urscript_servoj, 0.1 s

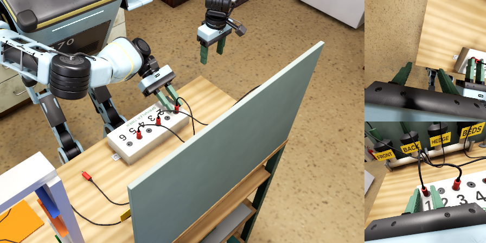R joints 122 -14 -112 103 -146 96 -58, 462 137 71, 87 7 -50, 8 -100 -1, 27. L joints 133 69 -92 122 100 -96 58, 420 323 157, 0 -1 -100, 8 -100 1, 66. Torso joints 381. Camera 1106 -398 981, -48 43 -76, 63 78 4
servoj([2.1295, -0.2528, -1.9620, 1.7959, -2.5511, 1.6802, -1.0135]) # right
rq_move(194) # right
servoj([2.3163, 1.2025, -1.6100, 2.1215, 1.7471, -1.6713, 1.0100]) # left
rq_move(102) # left
set_torso([0.381])

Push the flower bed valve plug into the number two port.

servoj([2.1399, -0.2383, -1.9269, 1.8273, -2.5018, 1.6900, -1.0317]) # right
servoj([2.3165, 1.2024, -1.6098, 2.1225, 1.7472, -1.6714, 1.0110]) # left
